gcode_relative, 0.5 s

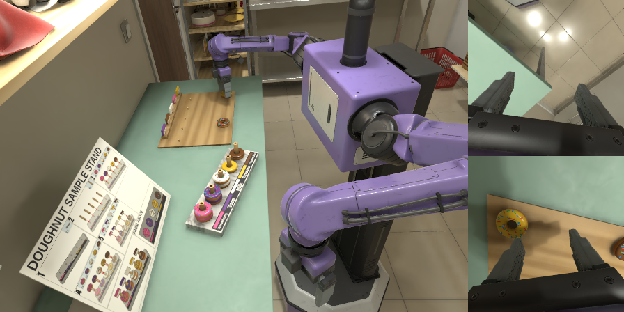R 351 -543 72, 1 1 -100, -20 98 1, 70. L 334 440 171, 0 0 -100, -34 94 0, 94. Base. Camera 472 741 780, -7 -76 -65, -98 18 -10

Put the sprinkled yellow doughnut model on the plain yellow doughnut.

T1 G91 G1 X-6.3 Y-34.9 Z-20.7
